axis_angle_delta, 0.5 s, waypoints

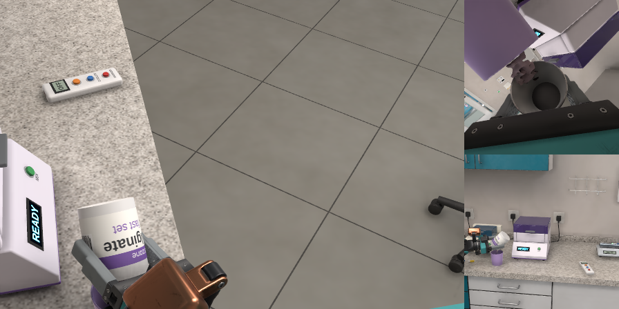R 406 509 140, 89 45 4, -43 82 38, 70. Camera -53 525 719, 69 -24 -68, -26 -96 7

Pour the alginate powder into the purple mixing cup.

position: -1.8 -0.1 2.0; rotation: 0.08 -1.00 0.00 17.8; gripper: 6.0
